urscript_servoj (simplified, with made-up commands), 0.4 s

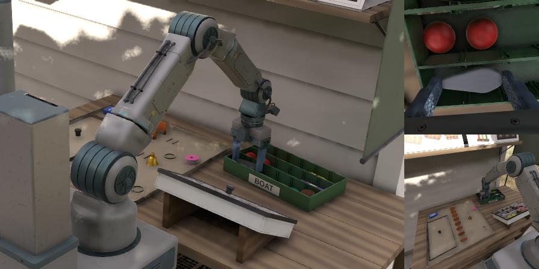R joints -1 44 -3 87 3 49 4, 638 -17 46, -1 0 -100, -15 -99 0, 78. Torso joints 477. Base. Camera -867 -867 895, 76 51 -41, 58 -81 7
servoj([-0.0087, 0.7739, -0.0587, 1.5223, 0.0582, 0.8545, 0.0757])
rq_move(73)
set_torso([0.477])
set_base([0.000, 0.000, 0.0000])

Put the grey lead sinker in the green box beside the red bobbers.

servoj([-0.0061, 0.8142, -0.0559, 1.5300, 0.0607, 0.8048, 0.0729])
rq_move(96)
set_base([0.000, 0.000, 0.0001])
